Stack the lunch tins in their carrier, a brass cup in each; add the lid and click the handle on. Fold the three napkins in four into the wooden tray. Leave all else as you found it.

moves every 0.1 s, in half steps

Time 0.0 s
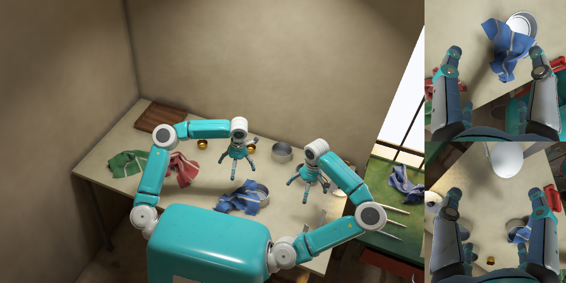C545 R596812503499600500404499527126t500427623i572500623m500572623r428500623e634774442 L528814533500600500596500474126t500573623i573500623m500427623r427500623e457773532

R500498498 L500498498
Li502500499r498500499
Li508500496r492500496
Li514500492r486500492
L499496498i519500488r481500488
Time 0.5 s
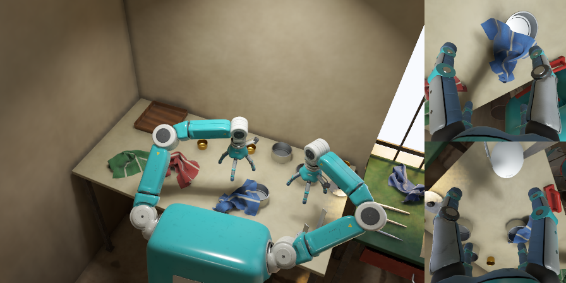C545 R596812503499600500404499527126t500427623i572500623m500572623r428500623e634774442 L528814533500600500596500474126t500573623i582500618m500427623r418500618e457773532

Lr484500490
Li511500492r489500492
hold
hold
L498498500t500499500m500501500
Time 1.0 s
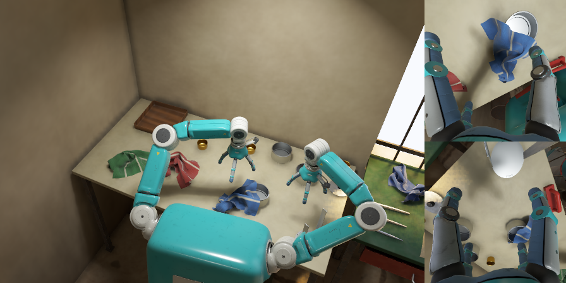C545 R596812503499600500404499527126t500427623i572500623m500572623r428500623e634774442 L528814533500600500596500474126t500573623i595500609m500427623r405500609e457773532

R499496498 L496504499500504500500t500491500m500509500
L492512498500508500500t500488500m500512500
L488518497500512500500t500489500m500511500
L484522496500514500500t500492500m500511500
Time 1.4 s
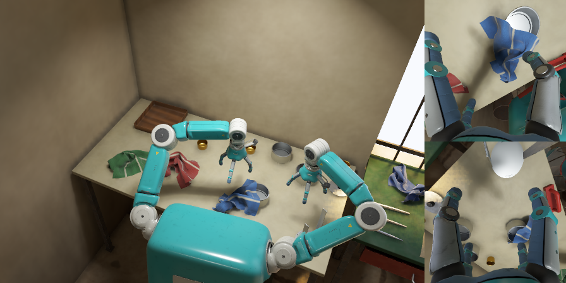C545 R596812503499600500404499527126t500427623i572500623m500572623r428500623e634774442 L526817533500600500595500469109t500561623i596500609m500439624r404500609e455774533

L482526496500516500500t500494500m500511500
L482528496500518500500t500495500m500511500
L482530496500518500500t500495500m500511500
L480532497500518500500t500494500m500511500
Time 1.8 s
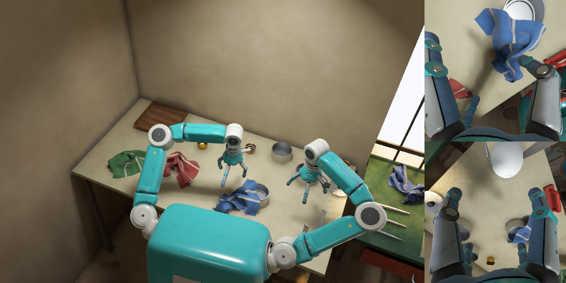C545 R596812503499600500404499527126t500427623i572500623m500572623r428500623e634774442 L523823533500600500590500457090t500554624i596500609m500451624r404500609e451778536

L480530497500518500500t500493500m500511500
L481530495500518500500t500492500m500505500
L482528496500518500500t500492500m500505500
L482528498500518500500t500492500m500504500
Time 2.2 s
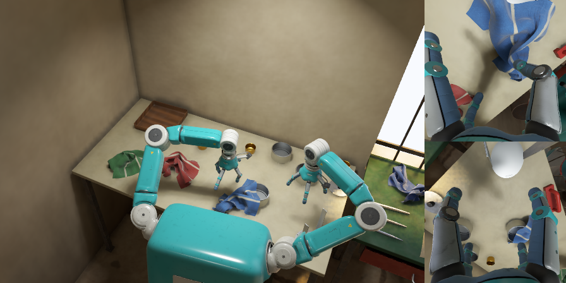C545 R596812503499600500404499527126t500427623i572500623m500572623r428500623e634774442 L518831532500600500583500445072t500545624i596500609m500460624r404500609e447781539

L484526498500516500500t500498500m500501500
L484522496500514500500t500491498i499500501m500516496r501500501
L488516497500510500500t500496500i501500500m500501500r499500500
L492510498500506500500t500491498i499500501m500511497r501500501
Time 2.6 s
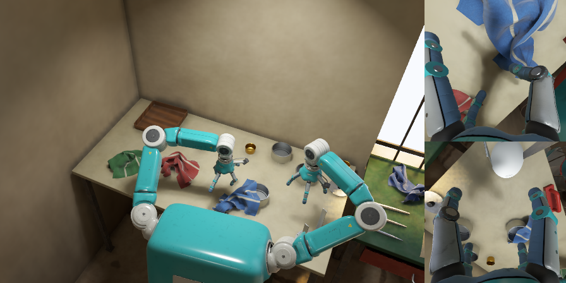C545 R596812503499600500404499527126t500427623i572500623m500572623r428500623e634774442 L515836532500600500577500436054t500537623i596500609m500469622r404500609e444785541

L497504497t500500501i501500500m500494501r499500500
L499500498500502500500t500501500
hold
Lt500501500r499500499
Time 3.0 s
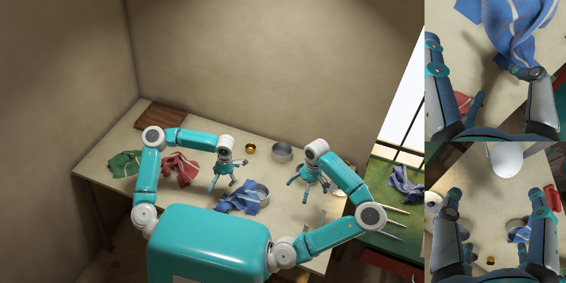C545 R596812503499600500404499527126t500427623i572500623m500572623r428500623e634774442 L515837532500600500576500435059t500536623i596500609m500465623r404500609e444785541

hold
hold
L500494498
L499494496
hold
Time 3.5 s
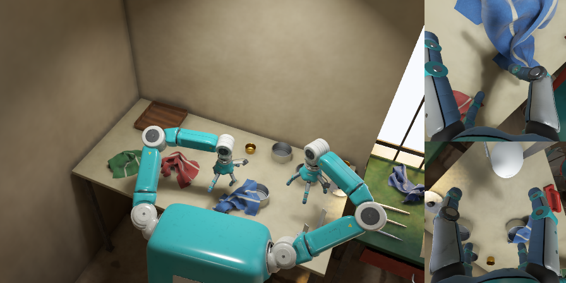C545 R596812503499600500404499527126t500427623i572500623m500572623r428500623e634774442 L515837532500600500576500435060t500537623i596500608m500464623r404500608e444785541

hold
hold
L500502500t500492500m500508500
L500510500t500488500m500512500
L500520500t500488500m500512500
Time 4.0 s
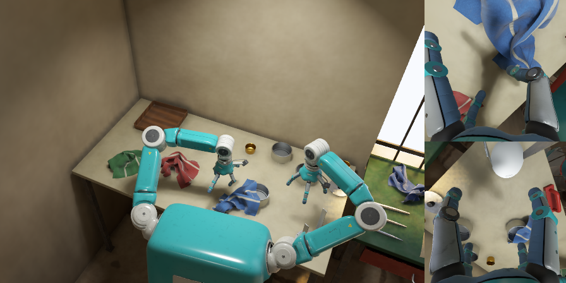C545 R596812503499600500404499527126t500427623i572500623m500572623r428500623e634774442 L515838532500600500576500435048t500530623i596500608m500469623r404500608e444786541

L498526500t500488500m500512500e501506502
L498528500t500495499i499500501m500507498r501500501
L500526500t500484493i496500503m500523489r504500503
L500528500t500498499i500500501m500503499r500500501
